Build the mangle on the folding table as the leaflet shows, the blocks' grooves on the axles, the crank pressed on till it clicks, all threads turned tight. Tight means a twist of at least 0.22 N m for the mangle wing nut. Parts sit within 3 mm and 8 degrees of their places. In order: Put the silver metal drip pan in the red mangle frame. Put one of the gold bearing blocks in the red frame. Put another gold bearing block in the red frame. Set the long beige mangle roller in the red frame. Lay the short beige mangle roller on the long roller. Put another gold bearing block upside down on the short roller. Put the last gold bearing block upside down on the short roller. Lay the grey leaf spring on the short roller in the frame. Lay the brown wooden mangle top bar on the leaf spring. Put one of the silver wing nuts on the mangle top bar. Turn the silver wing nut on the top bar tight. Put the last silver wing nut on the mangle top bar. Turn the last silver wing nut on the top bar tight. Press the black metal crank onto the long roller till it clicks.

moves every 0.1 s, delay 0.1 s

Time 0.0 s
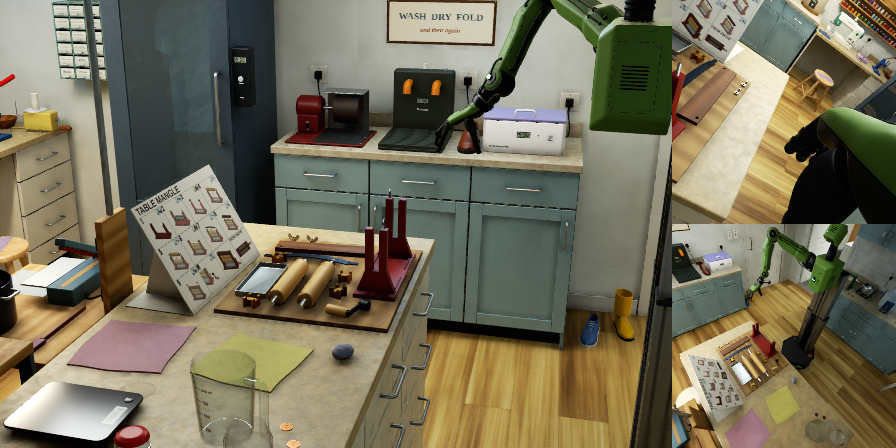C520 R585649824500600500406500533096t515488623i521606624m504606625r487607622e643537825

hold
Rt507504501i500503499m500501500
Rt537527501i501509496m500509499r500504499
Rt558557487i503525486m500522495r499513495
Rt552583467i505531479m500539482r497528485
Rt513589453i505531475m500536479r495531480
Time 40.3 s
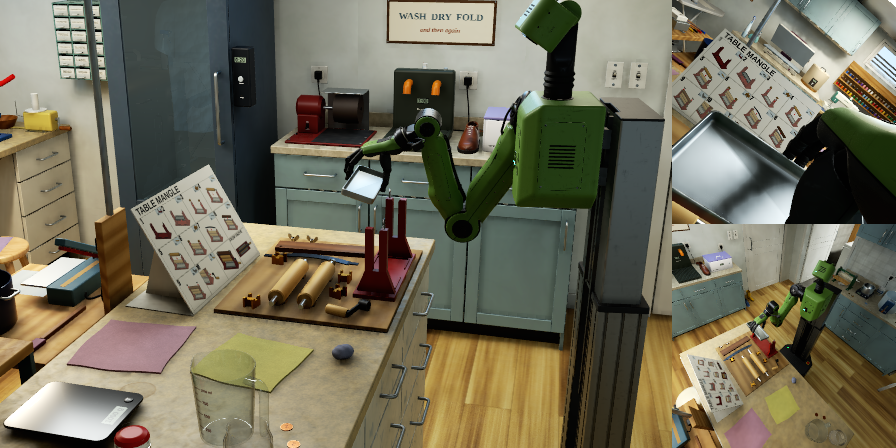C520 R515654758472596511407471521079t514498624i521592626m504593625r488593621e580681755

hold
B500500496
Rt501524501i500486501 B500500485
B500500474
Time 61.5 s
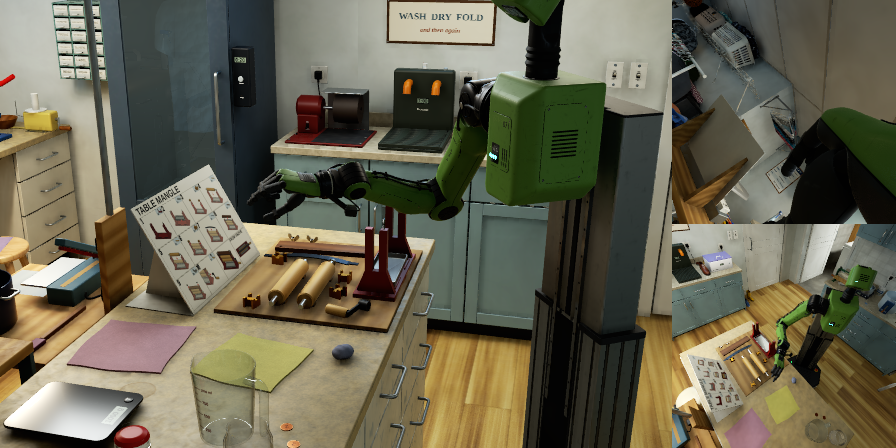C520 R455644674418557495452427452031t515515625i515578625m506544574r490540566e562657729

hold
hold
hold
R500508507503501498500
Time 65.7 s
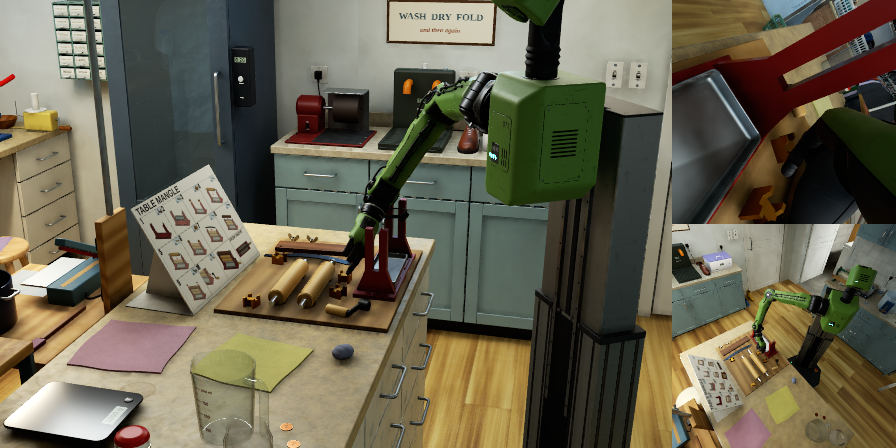C520 R505709746455589503484495401031t515515625i515578625m506544574r490540566e567606766

R496506500503503507500
R496505500503503507500
R496505500503502506500
R496506501503502506500
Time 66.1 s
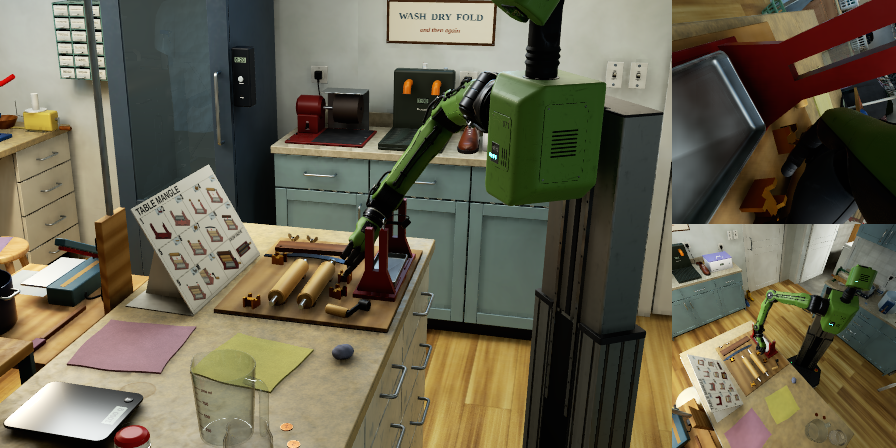C520 R504711747447584509480498402031t515515625i515578625m506544574r490540566e572611765

R495507501502502507500
R495507501502502507500
R495507501502502507500
R495506501503503507500
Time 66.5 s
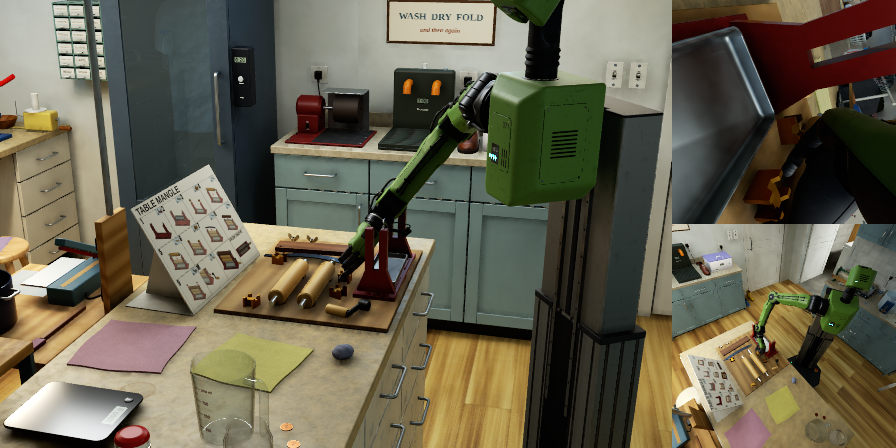C520 R501714748439578513477499403031t515515625i515578625m506544574r490540566e577617763

R496506500502503506500
R496506500502502505500
hold
hold
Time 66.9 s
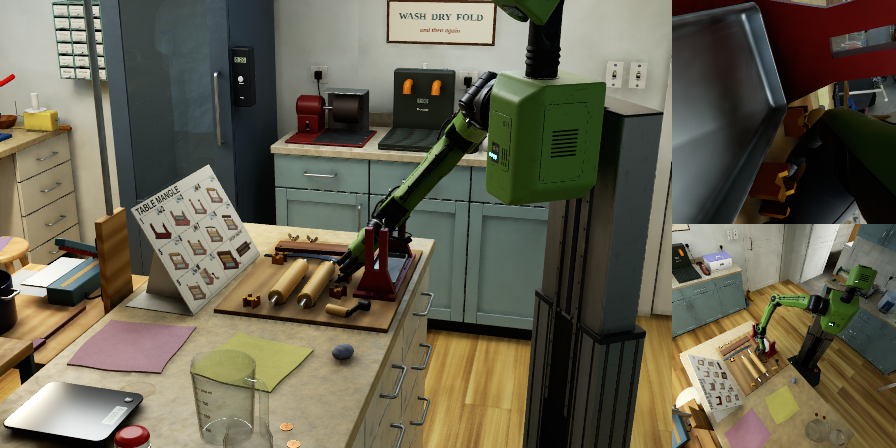C520 R500716748434573517474500403031t515515625i515578625m506544574r490540566e580623761

hold
Rt500505500i500496500
Rt500512500i500488500
Rt500512500i500488500
Rt500512500i500488500
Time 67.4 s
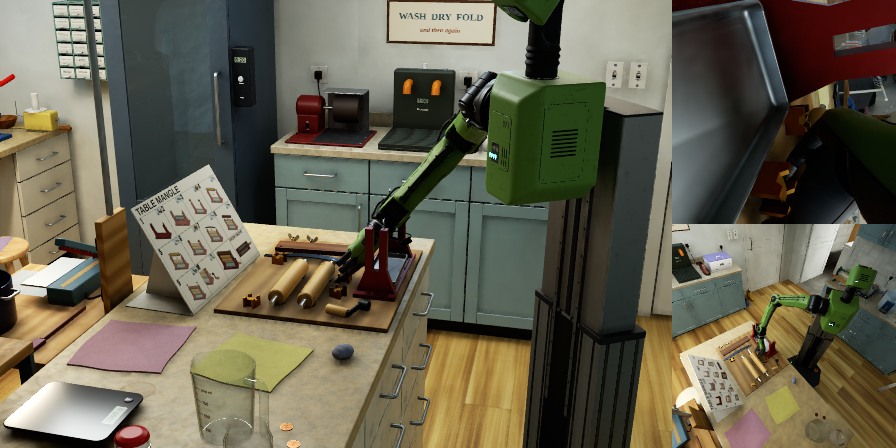C520 R499716748434573517474500403020t515522625i515571626m506544574r490540566e580622761

Rt500503499i500496499
Rt501513496i502487496m500500497r500500498
Rt502522492i503478491r500500497
Rt503524492i504477492m500500497
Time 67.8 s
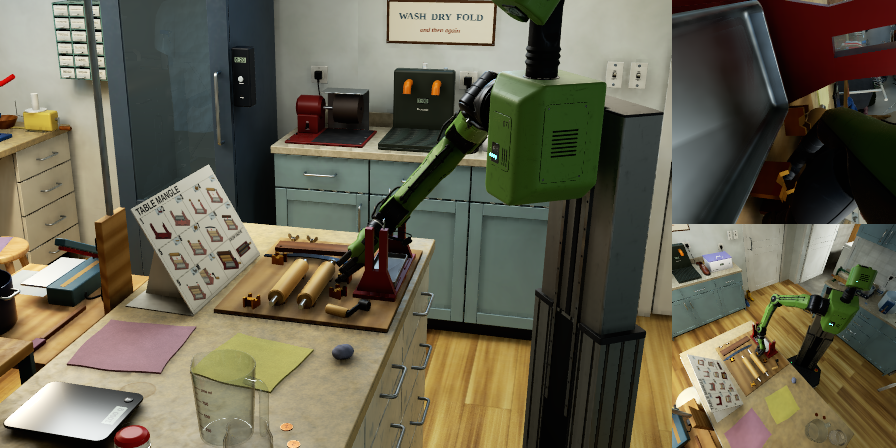C520 R500716748434573517474500403017t515524624i515568625m506544573r490541565e580622761

Rt503526492i504475492m500500497r500500497
Rt502526492m500500497r500500497
Rm500500497
Ri502475491m500500497r500501497
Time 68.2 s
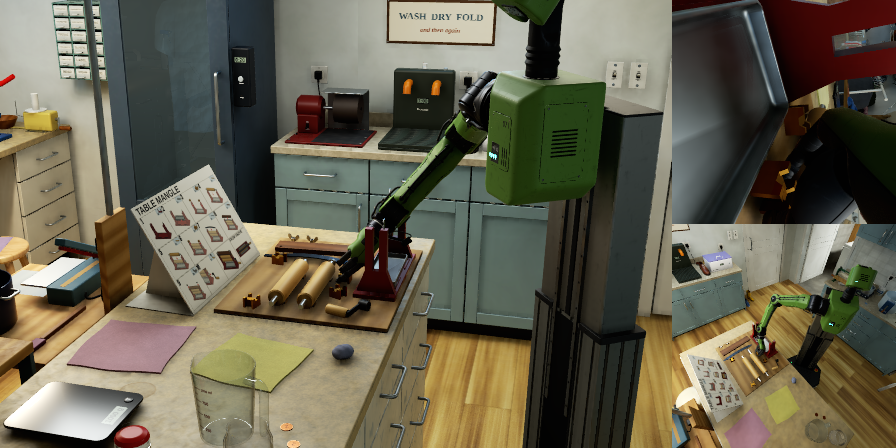C520 R499716748434573517474500403016t515525624i517568626m506544569r490541561e580622761

hold
R500500500500499500500t503526492m500500497r500501497
R499496500500497500500
R499491500500494500500m500500497r500501498
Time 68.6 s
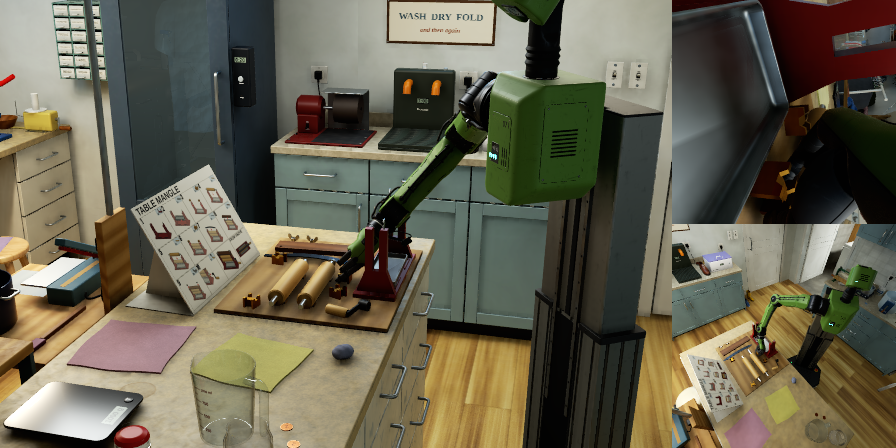C520 R499716748434573517475500403016t515525624i515567625m506544566r490542558e580622761

R499488500499492500500
R500487499499492499500
R501488495495494498500m500501499r500501499
R500489490491497498500
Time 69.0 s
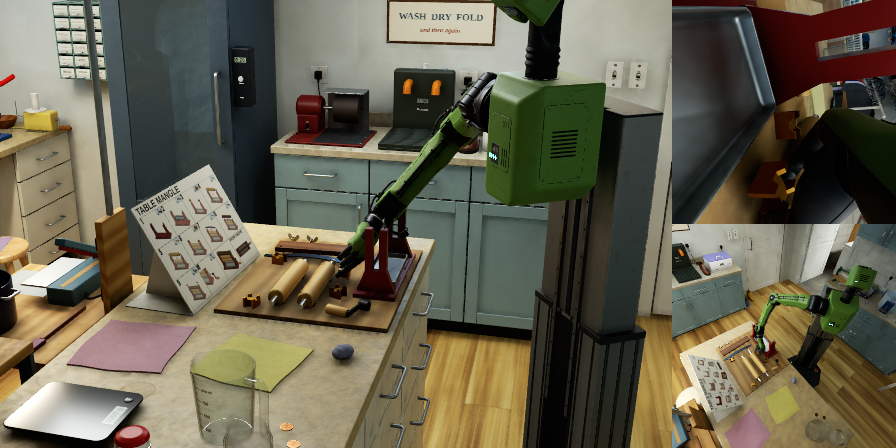C520 R499711747434574508486499401016t515525624i515567625m507544563r490543556e576616764

R495486485487498500500
R489481482484499501500
R484478482482499502500
R479476486483501503500
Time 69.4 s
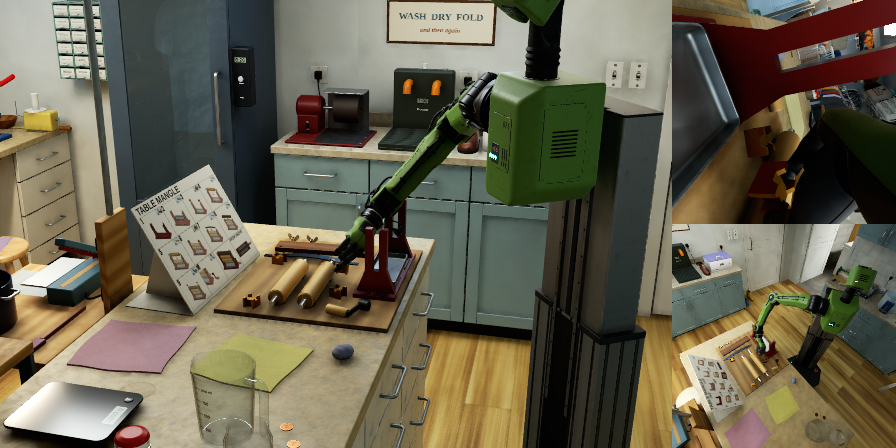C520 R496705740434574491489478403016t515525624i515567625m507545563r490543556e574618763

R472478498487504502500
R466480508490508500500
R467486515494510498500
R474492515496510498500
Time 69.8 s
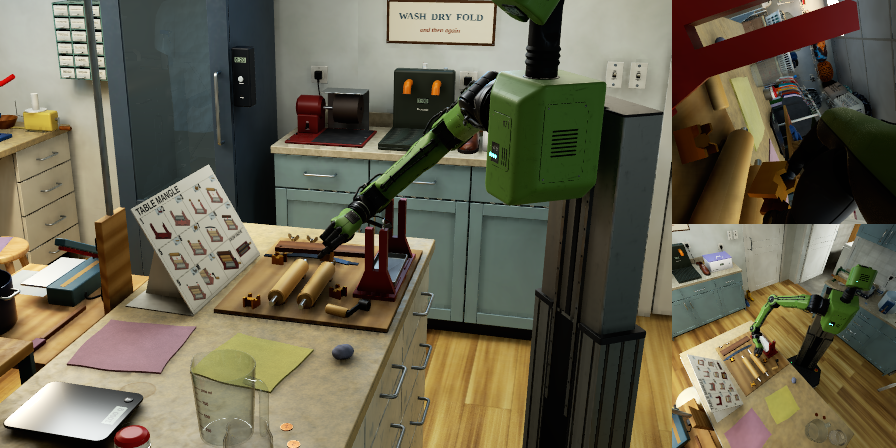C520 R484695740431571483482461410016t515525624i515567625m507545563r490543556e570621761

R486498511497508498500
R496503505496506498500
hold
hold
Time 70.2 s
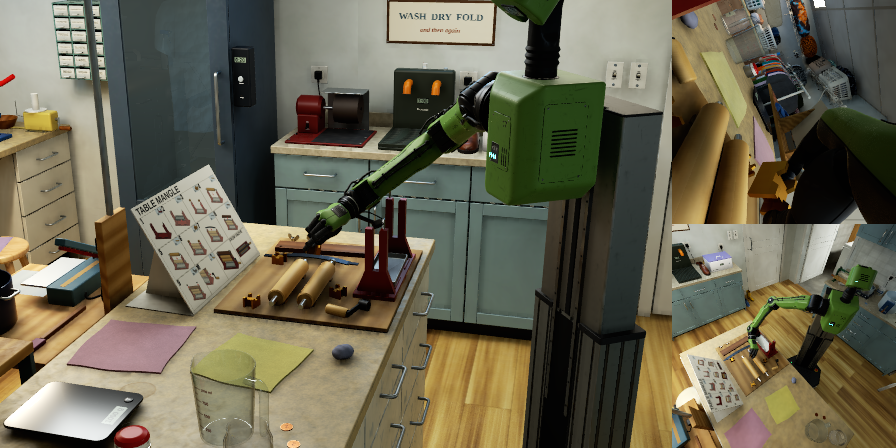C520 R479695744432572487471457414016t515525624i515567625m507545563r490543556e569623760

hold
hold
B500500510
B500500526
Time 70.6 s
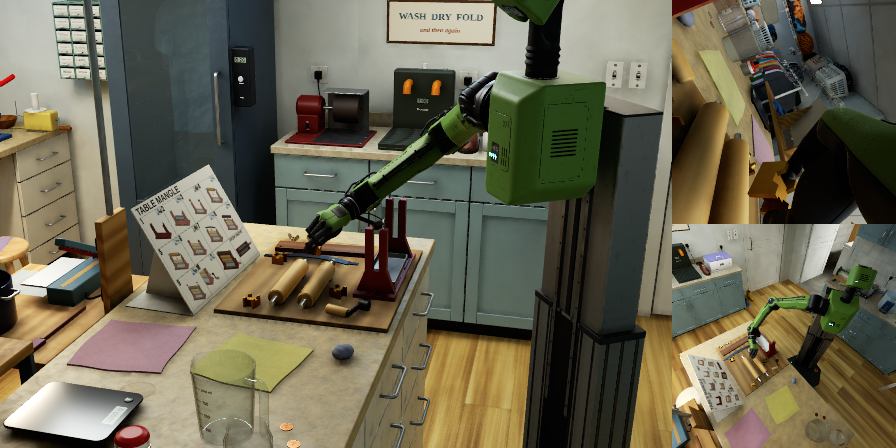C520 R479695744432572487471457414016t515525624i515567625m507545563r490543556e569623760

B500500545
R498500497 B500500558
B500500566
B500500565
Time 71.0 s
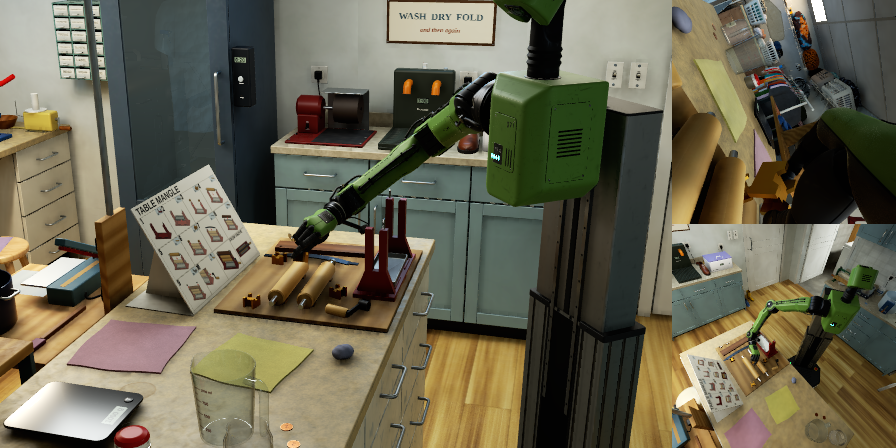C520 R467695726434572478483457411016t515525624i515567625m507545563r490543556e552623753

B500500558
B500500545
R501499501 B500500527
hold
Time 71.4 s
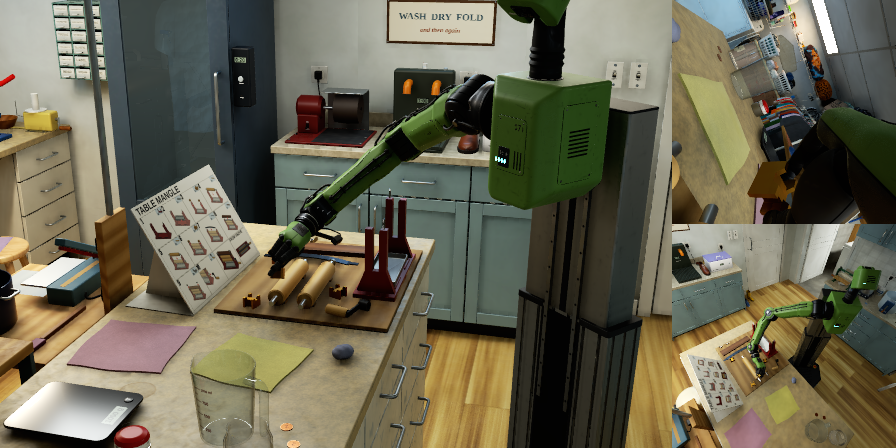C520 R456695702439572468497457410016t515525624i515567625m507545563r490543556e538623744

R501500503
R501500502
hold
hold
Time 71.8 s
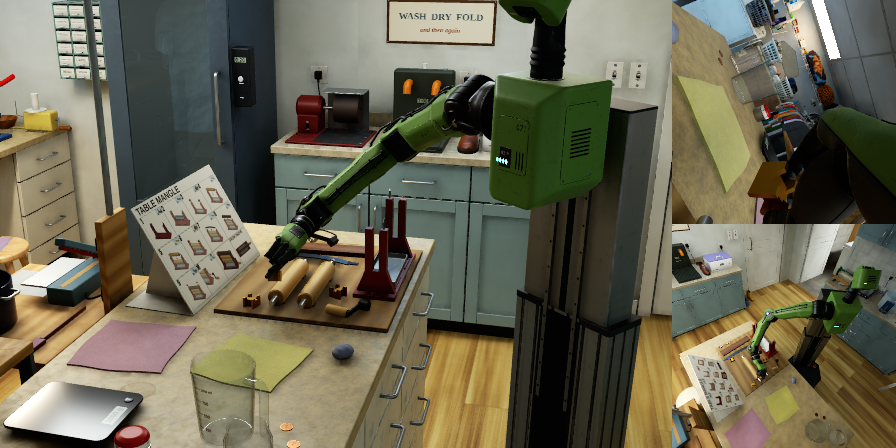C520 R456695702439572468498457410016t515525624i515567625m507545563r490543556e538623744

R495502504501504498500
R490505510501508497500
R486508516502512495500
R485511520503515495500
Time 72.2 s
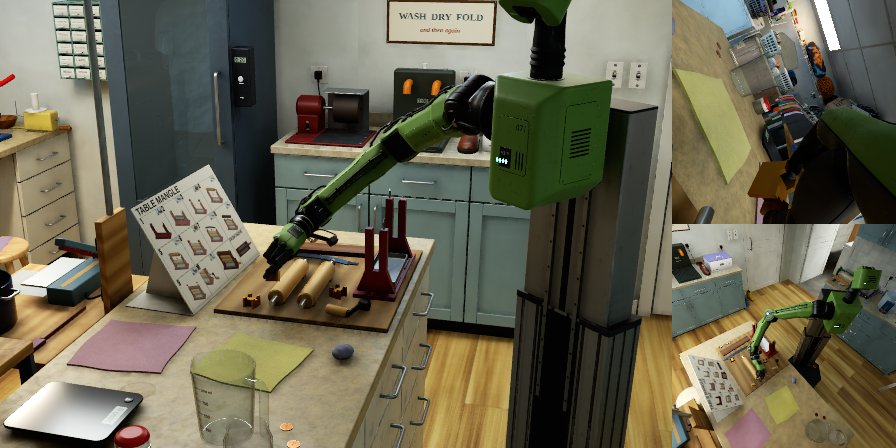C520 R454697705439574473489458410016t515525624i515567625m507545563r490543556e538624743

R484514522505517496500
R484515522506517497500
R483513523508517498500
R483512523510517499500
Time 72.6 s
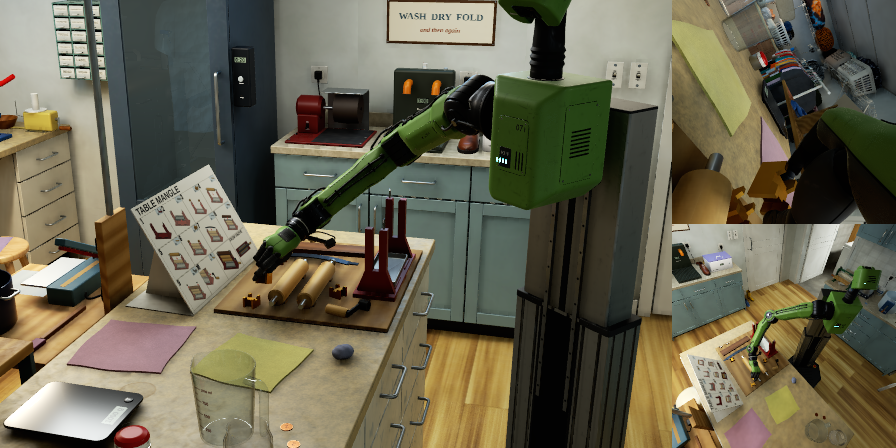C520 R447703715440579493466466412016t515525624i515567625m507545563r490543556e538626742

R484510522511516499500
R485508521512515500500
R488506522513514500500
R491506523513513499500t501526492
